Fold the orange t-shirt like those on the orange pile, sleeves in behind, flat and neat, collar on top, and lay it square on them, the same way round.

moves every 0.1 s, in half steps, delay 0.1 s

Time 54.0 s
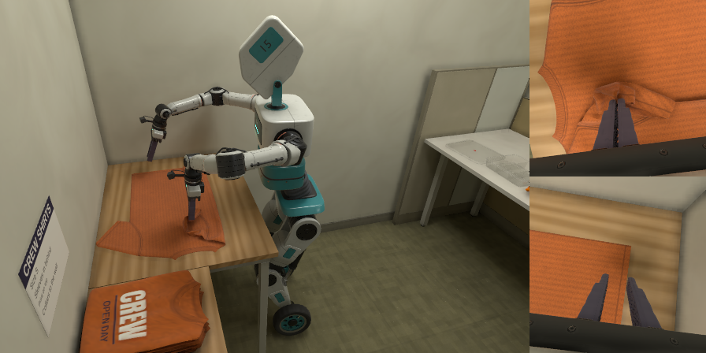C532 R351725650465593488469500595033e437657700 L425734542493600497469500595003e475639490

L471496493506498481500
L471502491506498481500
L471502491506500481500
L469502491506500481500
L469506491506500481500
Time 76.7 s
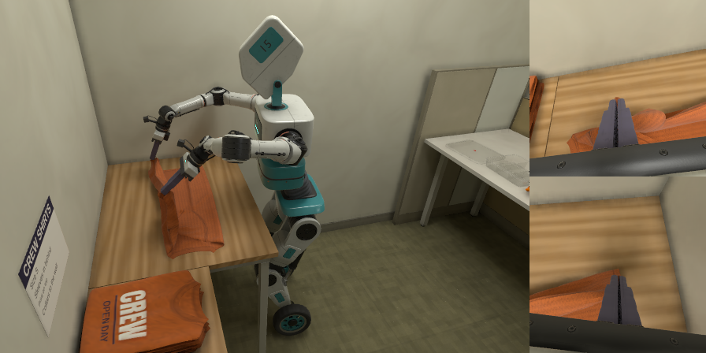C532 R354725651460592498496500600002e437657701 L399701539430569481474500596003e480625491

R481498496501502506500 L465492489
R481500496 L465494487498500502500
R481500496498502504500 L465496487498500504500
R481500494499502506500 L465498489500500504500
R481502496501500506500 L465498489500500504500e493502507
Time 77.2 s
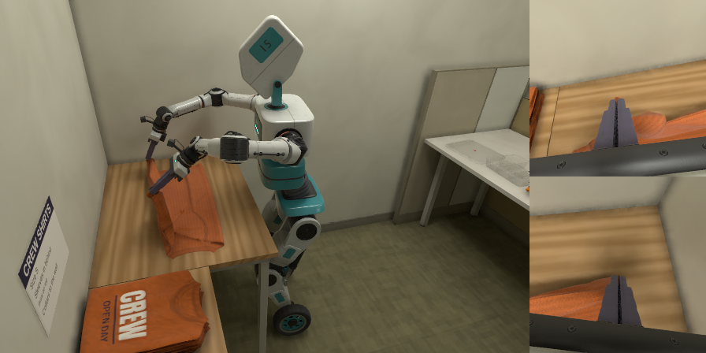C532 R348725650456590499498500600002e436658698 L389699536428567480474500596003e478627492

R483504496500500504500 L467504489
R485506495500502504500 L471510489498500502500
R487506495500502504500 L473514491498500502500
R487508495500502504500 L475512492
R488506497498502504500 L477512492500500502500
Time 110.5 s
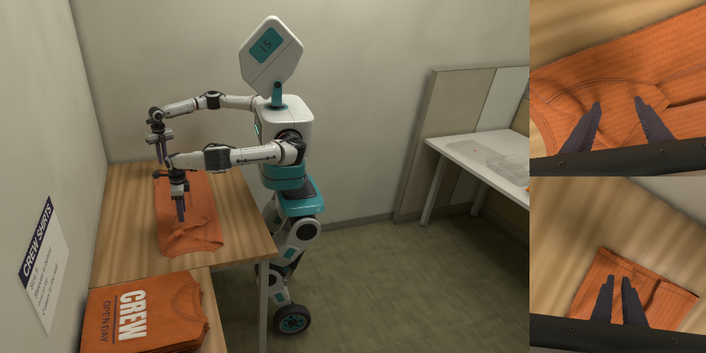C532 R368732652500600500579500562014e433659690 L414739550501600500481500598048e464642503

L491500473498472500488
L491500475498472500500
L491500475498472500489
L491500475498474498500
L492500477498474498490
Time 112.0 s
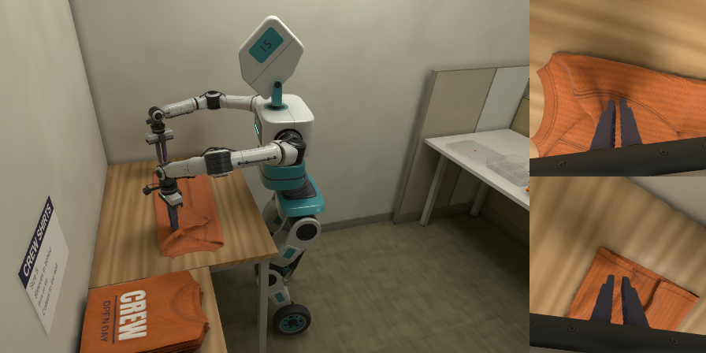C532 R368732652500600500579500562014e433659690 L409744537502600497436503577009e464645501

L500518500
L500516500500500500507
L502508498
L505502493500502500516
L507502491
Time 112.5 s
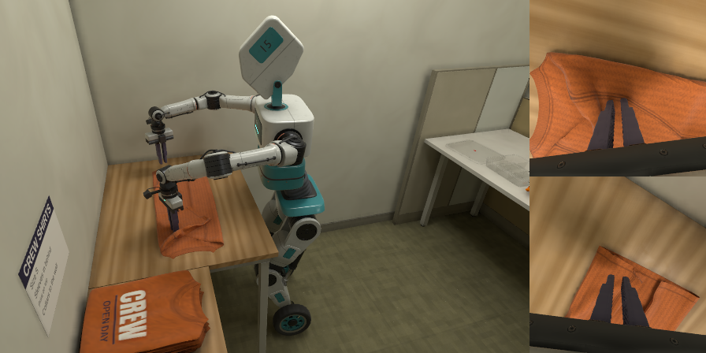C532 R368732652500600500579500562014e433659690 L410747536502600497437503577025e464647501

L505502493500500500508
L507502491
L507502491500500500508
L507502491
L505502493500500500508
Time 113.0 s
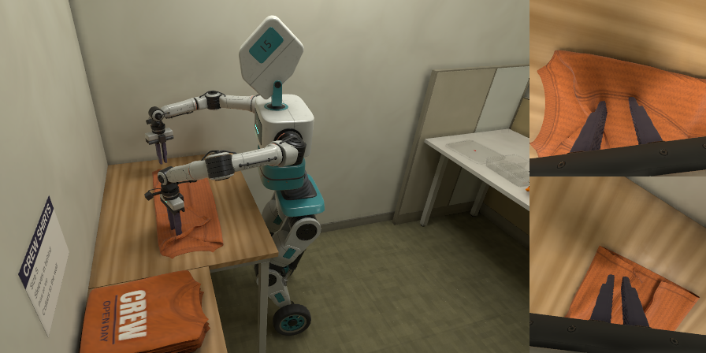C532 R368732652500600500579500562014e433659690 L411747535502600498437503578041e466646499

L505502493
L505500493500500498508
L507500491
L507502491498500500508
L507502491
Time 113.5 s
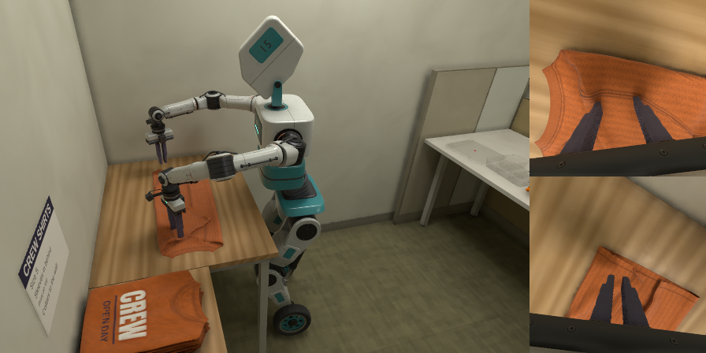C532 R368732652500600500579500562014e433659690 L413747533502600497437503578065e467646497

L505502493500500500508e504490498
L505502493e502496498
L505500493500500498508e504500496
L507502491e506496495
L505502493500500500508e504500496
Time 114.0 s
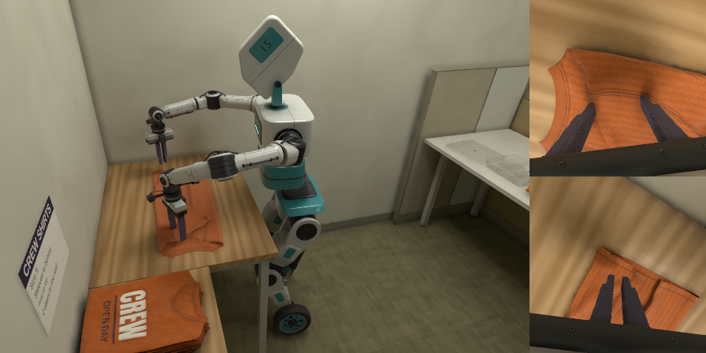C532 R368732653500600500579500562014e433659690 L414747531502600498437503577081e469644496

L505500493e504500496
L507500491498500498508
L507502491
L505502493500500500507
L507502493
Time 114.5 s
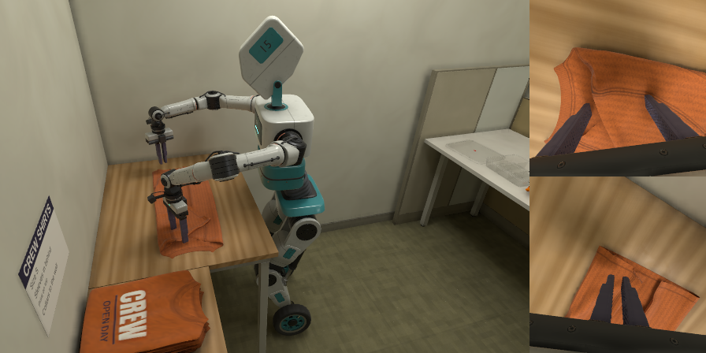C532 R368732652500600500579500562014e433659690 L416747529502600497437503578104e470644494

L507502493500500498508
L505500491
L505500491500500500508
L507502493
L505502493e503510494
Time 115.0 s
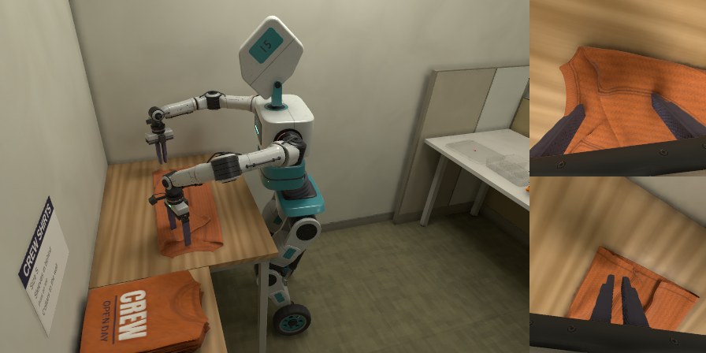C532 R368732652500600500579500562014e433659690 L418747527502600498437503577120e472644492

hold
hold
hold
hold
R498500498502492502500 L502480500
R494502499502486504500 L500462502498500498494
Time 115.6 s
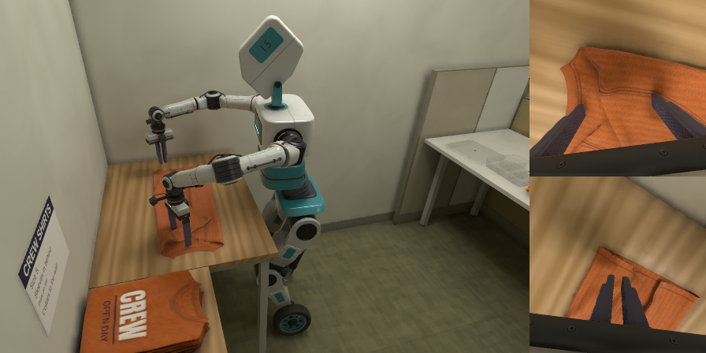C532 R368732652500600500577500563014e433658690 L418745526502600498437503578120e473644491

R494500497501482506500 L499462512500508500500
R494502497501480506504 L498472524500516500489
R492502499503480506500 L501480530500520500500
R492502497503480506506 L502482536502522500493
R491500495501478506500 L500480538502524500500
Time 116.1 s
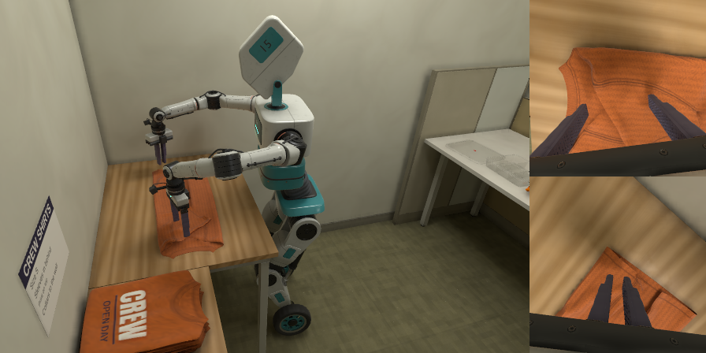C532 R366732652494600501564503577020e433658691 L418738533502600498449503586102e472641492

R492500497501476508500 L500480540502526502494
R490502497503476508500 L500480542502528502500
R490502497503476508505 L502480542502528500493
R492502497503476508500 L502480544502528500500
R492502497503476508500 L501480546502528502494
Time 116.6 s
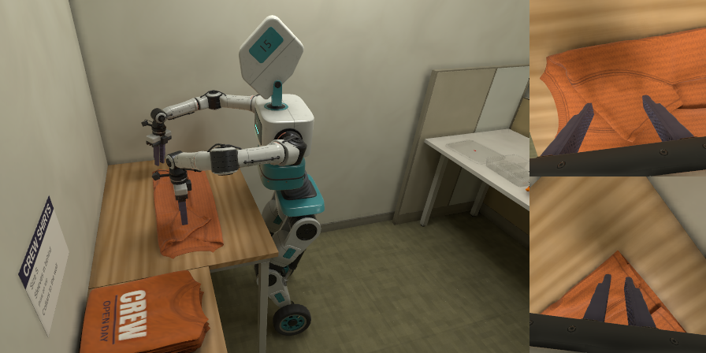C532 R363732651486599501544505589025e434659693 L419732544500600499473501596089e469638496

R489502495503474508500 L498482544502528502500
R489502495501474508505 L496486545502528504495
R489502495501474506500 L494490545501528508500
R489502495503474508500 L492492545501528510496
R489502495503474508500 L492494543503528510500e491492515
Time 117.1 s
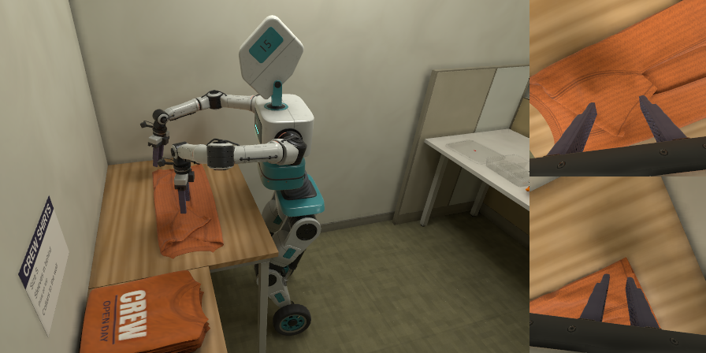C532 R360733649479598499520505598030e434659694 L417728557495600501500499600074e466637501

R492502497503474508505 L492496543503528510496
R492500497501476508500 L492496543503526512500
R491500495501476508500 L494496543503526510495
R491500495503476508500 L494496541503526510500
R491502495503476506504 L492496541503524510497
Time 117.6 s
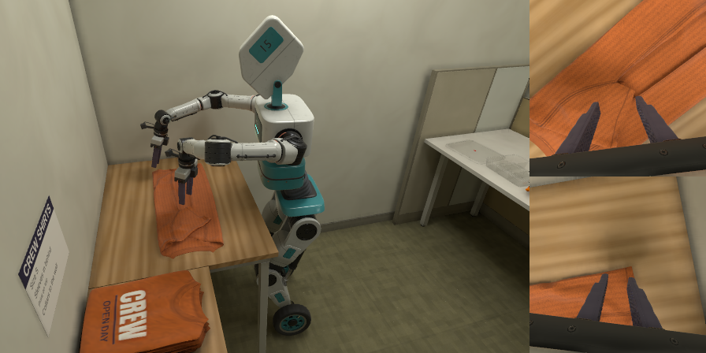C532 R358733648473596495496504600035e435660697 L415727569486599506526498597065e464636505

R491502495503478506500 L494496541503522510500
R491502495501480506500e505496508 L494496537503522508496
R494502497501480506500 L495496535503522508500
R492500497501482506503 L495496533501520508500
R494500497503482506500 L495496531501518508500
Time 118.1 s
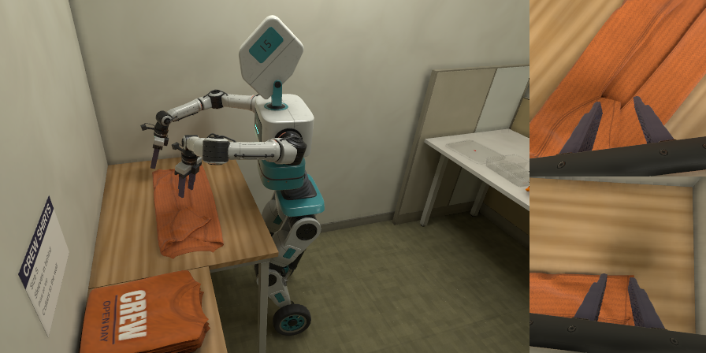C532 R356734647469595491476501597042e436660698 L414726579480597511546499589058e461637509

R496500496503484506500 L495496527503516506500
L498498516502510504500
R500502498500498500500 L498500504500504502497
L500500500
R500500500
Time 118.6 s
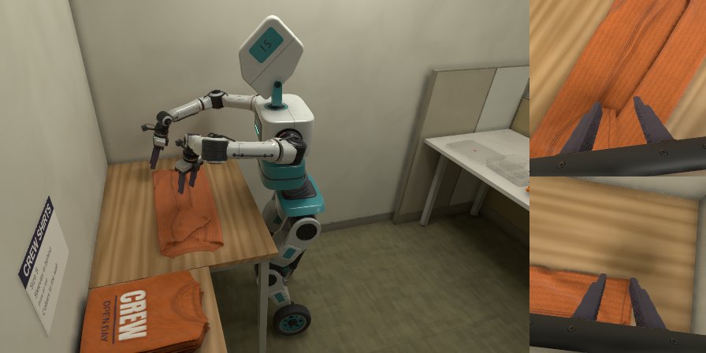C532 R355734646468594490469500595042e436660698 L413726583478597514553500585058e461637510

hold
hold
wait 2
R498500496 B500500499
R497500494500498500500 L500500502 B500500497
R499500490 L499500506 B500500494
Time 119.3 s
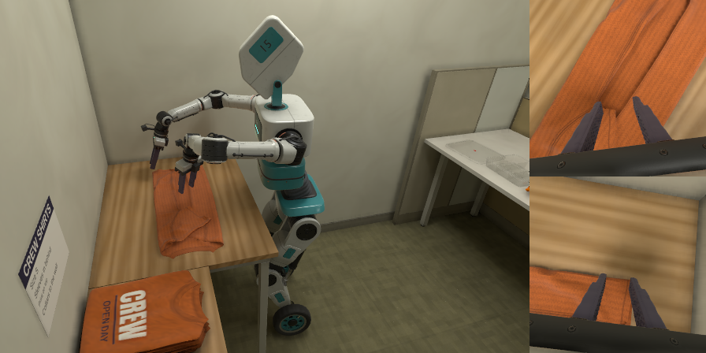C532 R355734646468594490469500595042e436660698 L413725583478597514553500585055e460637510

R499500488 L499500510500502500500 B500500490
R496500484500498500500 L499500510 B500500487
R494500480500496500500 L497500510500504500500 B500500484
R493500473500494500500 L497500510 B500500482
R492500465500494500500 L499500510500502500500 B500500480
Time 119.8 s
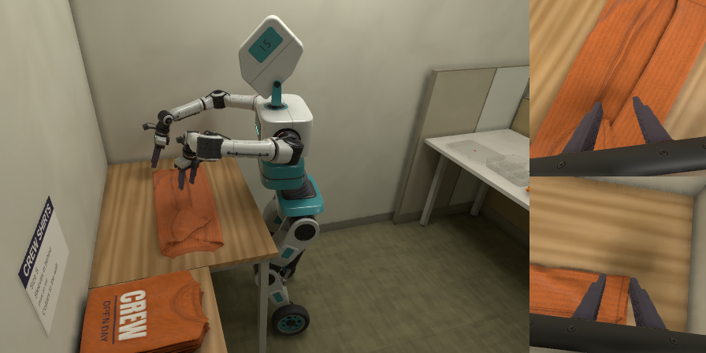C532 R356734650467594490471500596042e439660699 L411725592479597515559500580055e454637516

R490500461500494500500 L501500508500502500500 B500500479
R489500455498492500500 L500500504 B500500479
R489500451498492500500 L498500502 B500500479
R489500451500492500500 L498500502 B500500479
R487500453500492500500 B500500480
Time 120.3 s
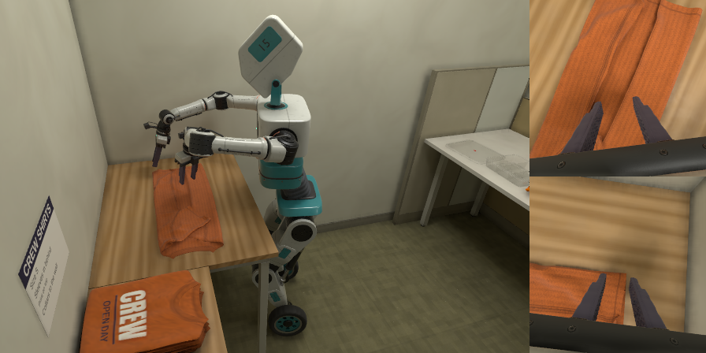C532 R356734652468594490472500596042e443661697 L411726603480597517567500575055e446637524

R487500453500492500500 L500500498 B500500481
R489500455500494502500 L500500496 B500500483
R490500457500494502500 L499500494 B500500486
R490500463500494500500 L501500492500498500500 B500500489
R491498467500494500500 L501500490500496500500 B500500492
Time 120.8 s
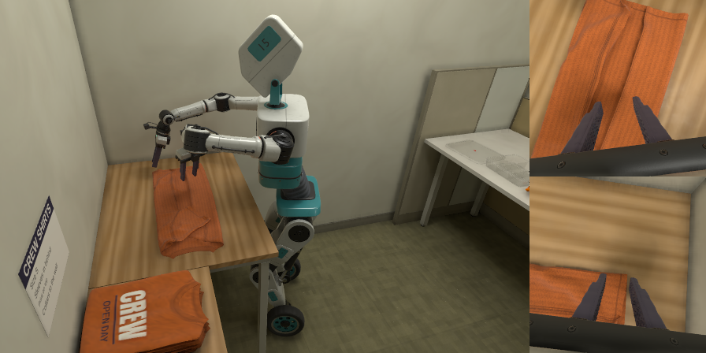C532 R356734651467594490471500596042e444662692 L411726609481597518570500571055e442637528

R493500473 L499500488 B500500495
R496500478500496500500 L499500488500498500500
R496500484 L501500488500498500500e504492496
R497500486500498500500 L501500492500498500500
L500500496
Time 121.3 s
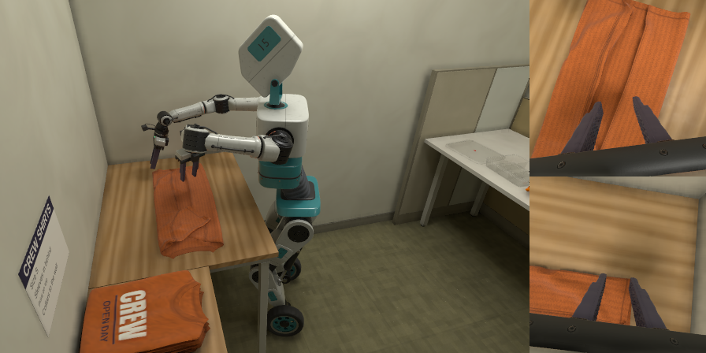C532 R355734646468594489469500595042e443662687 L411726607481597518569500572055e442636526

R500498498
L500500500
hold
hold
R500504502 L500504522504506504500
R503506506498500500500 L500506544509510505497
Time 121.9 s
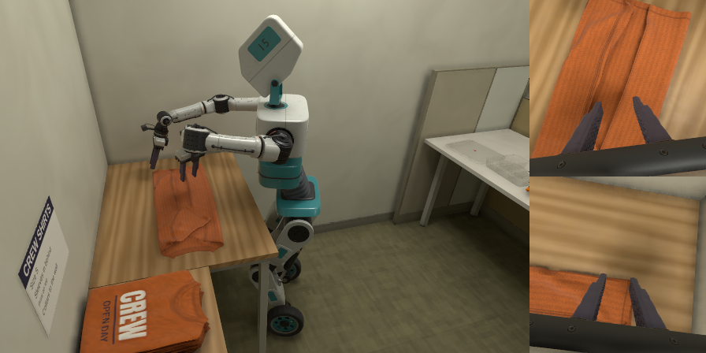C532 R355734646468594489469500595042e443662687 L410726607481596518570500572055e442637527

R503508508 L502508556509512507500
R503508508496500500500 L502510562511514509500
R503510508 L503510566513516511500
R505510508496500500500 L501510568513518511497
R505510508 L501510572513518511500
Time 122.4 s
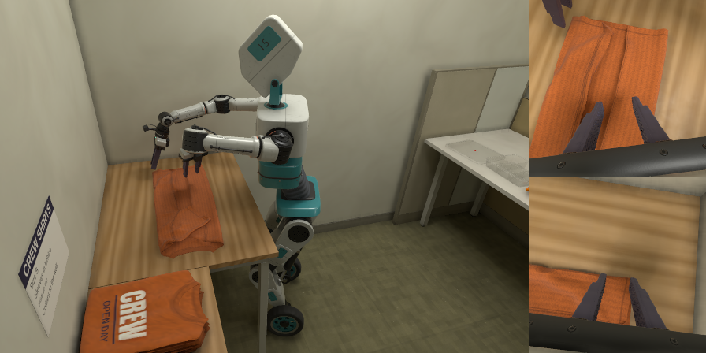C532 R356736648467594487469503595042e445664691 L411728624476592531579500561049e439642535

R503512510498500500500 L501512574515518511500e492522537
R503512508496500500500 L501514574515518511500e493520535
R503510510 L501518572513516509500
R505510510496500500500 L499522572511516509500
R505512508 L497524571509514509497
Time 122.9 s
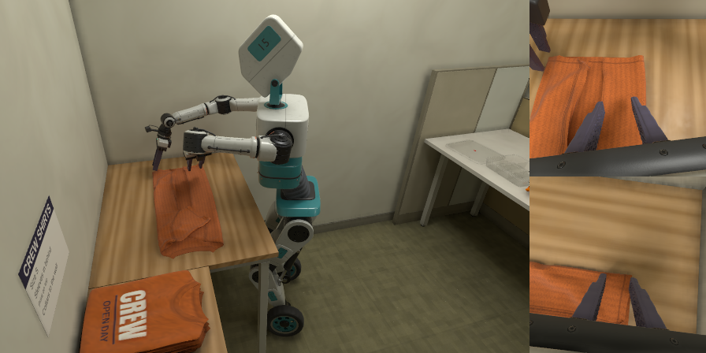C532 R357739651467593484469505595042e446666695 L411732645475585546588500548049e437649546

R503512508498500500500 L499524568509514509500
R503508508496500500500 L498522564509512507497
R503508508 L498520560509512507500
R505508508498500498500 L498518559509512507500e506524538
R505508506498500498500 L497518553509510507500
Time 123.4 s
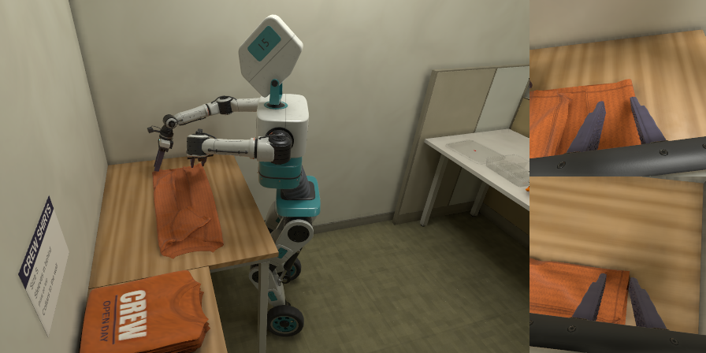C532 R358742653467592481469508595042e447667697 L411739663475580555593504536046e438658558

R503508506498500500500 L498516544507508505500
R500510504 L499514528
R498508502 L497510510502502502500
R500510500 L498512504
R500512500 L498514504
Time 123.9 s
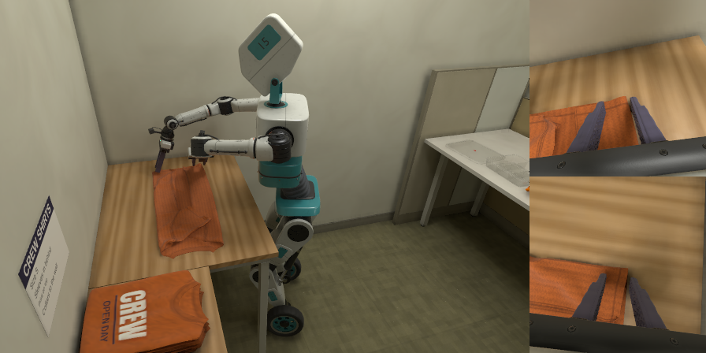C532 R358744654467592480469509595042e448668697 L410743671476576560595506531046e439662563

R500514500 L500514504
R500514500 L498514504
R500512500 L498512504
R500508500 L500510504
L500506502
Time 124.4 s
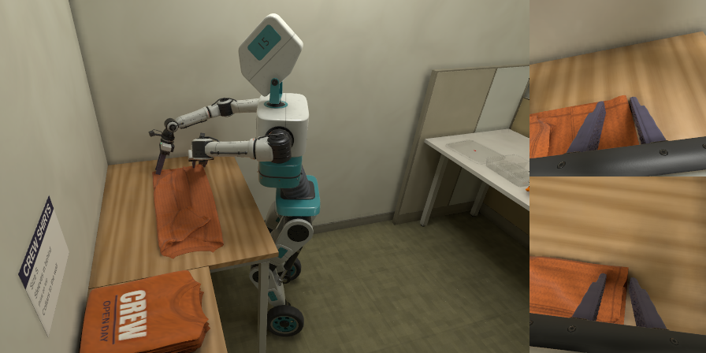C532 R358747654467592480469509595042e448670696 L410746672476576560595506531046e440665565

hold
hold
hold
R502504498498500500496 L498504498498500500496
R502504496496500498491 L496504498498500500491
R501504494 L494504499
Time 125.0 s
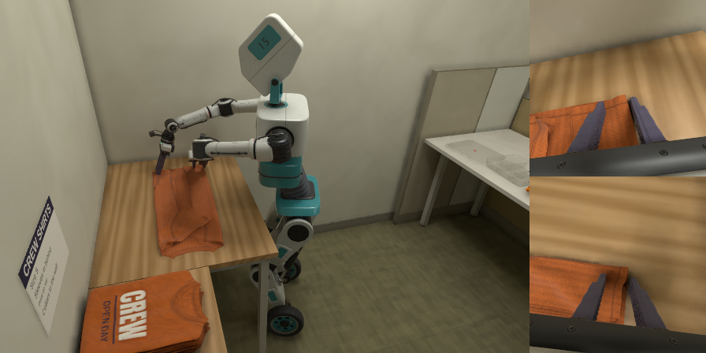C532 R358747654467592480469510595042e448670697 L410747673475576560595506531046e440665565

R503504492498500498486 L492502497500500502487
R503504490496500498500
R501504494496500498495 L496504496498498500494
R501504494496500498500 L494504497498498500500
R501504494496500498495 L494504497498500502496
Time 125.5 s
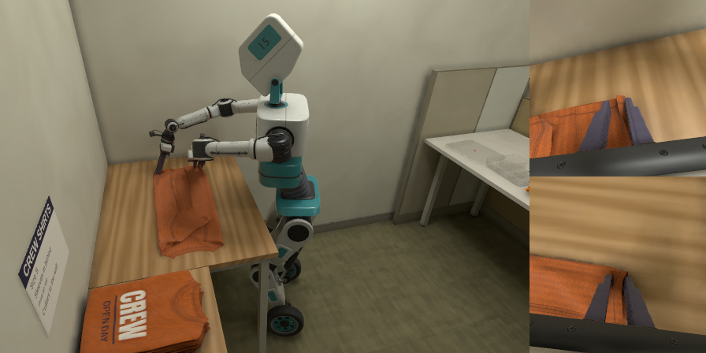C532 R359748652468592477469513594023e448671696 L409747672474576559595508531027e440665565

R503504492494500499500 L492504497
R501502494494500499496 L494504497498500502495
R501504494 L494504497
R502502496498500498493 L494504497498500502495
R501502494498500498493 L492504497498498504500
